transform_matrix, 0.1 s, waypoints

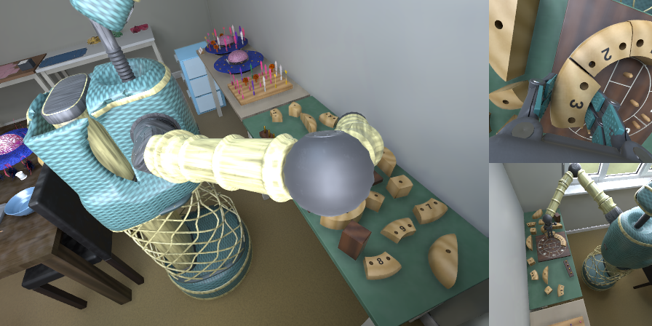R 643 -338 83, 0 0 -100, -1 100 0, 58. Base. Camera 197 -810 803, 14 69 -71, 93 -33 -15
matrix: -1.000 -0.011 0.002 0.643 -0.011 1.000 -0.004 -0.338 -0.002 -0.004 -1.000 0.083; gripper: 0.058
base: 0.000 0.000 0.000

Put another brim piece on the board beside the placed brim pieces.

matrix: -1.000 0.000 0.006 0.641 0.000 1.000 -0.002 -0.337 -0.006 -0.002 -1.000 0.068; gripper: 0.050
